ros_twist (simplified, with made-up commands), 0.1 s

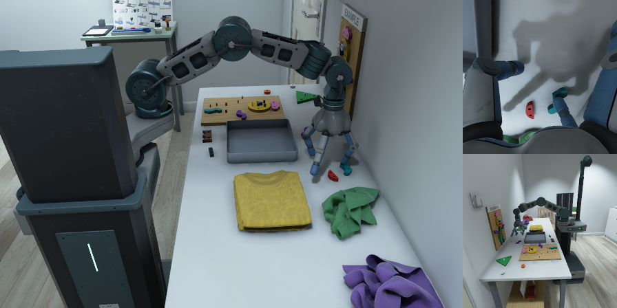R 135 -611 29, 0 -1 -100, -54 -84 1, 78, tips 0 -47 157, 124 0 138, 0 50 158, -124 0 138. Base. Camera -801 -298 644, 84 -2 -54, -4 -100 -3

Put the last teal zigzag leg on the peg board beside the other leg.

twist: {linear: {x: 0.042, y: 0.031, z: -0.001}, angular: {x: 0.00, y: 0.00, z: 0.00}}
gripper: {position: 0.073}
thumb: {thumb_x: 0.000, thumb_y: 0.000, thumb_z: 0.000}
index: {index_x: 0.000, index_y: 0.000, index_z: 0.000}
middle: {middle_x: 0.000, middle_y: -0.012, middle_z: -0.001}
ring: {ring_x: 0.000, ring_y: 0.000, ring_z: 0.000}
cmd_vel: {linear: {x: 0.000, y: 0.000}, angular: {z: 0.00}}
